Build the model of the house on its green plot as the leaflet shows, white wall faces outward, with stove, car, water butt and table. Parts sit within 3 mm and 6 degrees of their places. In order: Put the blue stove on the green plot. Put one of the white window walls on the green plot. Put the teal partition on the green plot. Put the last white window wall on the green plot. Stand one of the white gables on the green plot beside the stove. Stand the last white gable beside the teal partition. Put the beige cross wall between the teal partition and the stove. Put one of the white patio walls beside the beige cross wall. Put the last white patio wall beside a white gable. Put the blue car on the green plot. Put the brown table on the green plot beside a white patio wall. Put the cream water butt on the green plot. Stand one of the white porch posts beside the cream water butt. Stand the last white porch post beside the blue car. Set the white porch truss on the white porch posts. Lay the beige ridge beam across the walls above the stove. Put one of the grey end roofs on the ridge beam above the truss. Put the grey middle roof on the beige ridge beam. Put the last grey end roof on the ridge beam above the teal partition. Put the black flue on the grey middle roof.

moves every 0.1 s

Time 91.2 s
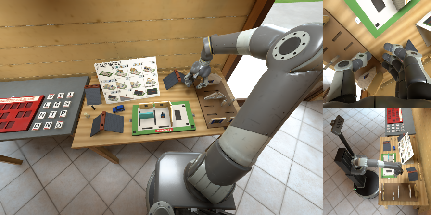C557 R558662397493600504420492559030t500472676i530526678m500526678r470526678e579548309 E501557

R545500541501524499500
R545501541501524499500
R545501541501524499500
R544502542502523499500
R543502541502523500500
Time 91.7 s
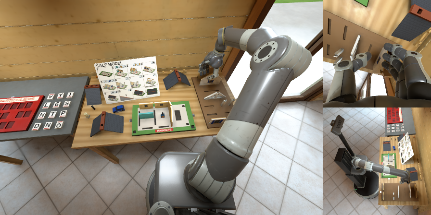C557 R585662422497600507459492591030t500472676i530526678m500526678r470526678e582562323 E501557

R542503538502522500500
R537505534502519500500
R526506524502514499500
R515506515502509499500
R507504507
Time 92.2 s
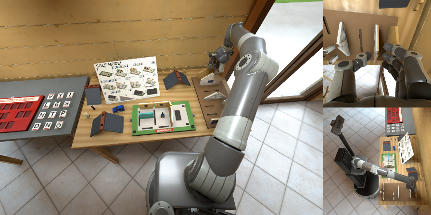C557 R602664437499600509489490599030t500472676i530526678m500526678r470526678e582580335 E501557

R502504503
hold
hold
hold
R500500500500501500500
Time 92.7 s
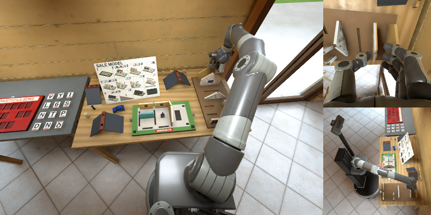C557 R603666438499599511490489599030t500472676i530526678m500526678r470526678e582581336 E501557

hold
hold
R500511500t500505500i500495500m500495500r500496500
R500522500e506509502
R500527501t500505500i500495500m500495500r500496500
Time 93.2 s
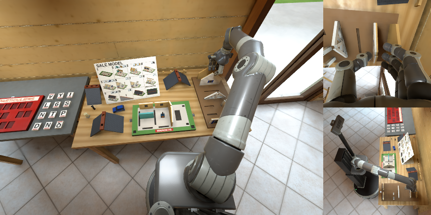C557 R603671438499599510491490599025t500475676i530523678m500523678r470524678e583583336 E501557

R500524500t500505500i500495500m500495500r500496500
R500517500t500505500i500495500m500495500r500496500
R501509500t500505500i500495500m500495500r500496500
Rt500505500i500495500m500495500r500496500
Rt500505500i500495500m500495500r500496500
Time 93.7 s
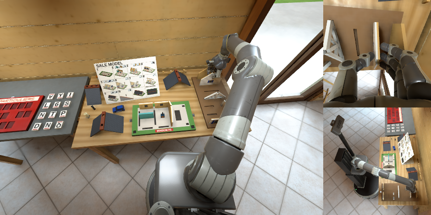C557 R603679438499599510491490599011t500481676i530516678m500516678r470518678e584586337 E501557

Rt500505500i500495500m500495500r500496500
Rt500501500i500495500m500494500r500496500
Ri500500499m500500499r500496501
Rt500500499i500500499m500500499r500496500
R499499500r500495500
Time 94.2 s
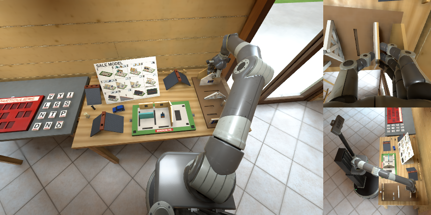C557 R603679439499599511491489599008t500482676i530513678m500514678r470513679e585586337 E501557

R499492500t500506498i500497499m500496499r500497499
R500482500t500517493i500491497m500491497r500493497
R501466500t500526488i500486495m500486495r500489494
R500452500t500527486i500485494m500485494r500487493
R500443500
